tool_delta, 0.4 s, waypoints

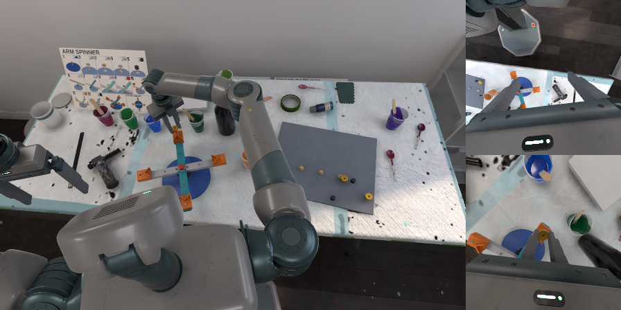R -309 950 710, 0 100 0, 78 0 63, 26. L -474 614 277, 0 100 0, -98 0 -18, 128. Base. Camera 1098, -6 86 51, 100 7 0

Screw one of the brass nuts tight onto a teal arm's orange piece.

R499501502500500500475 L500500500500500500500 B500500500
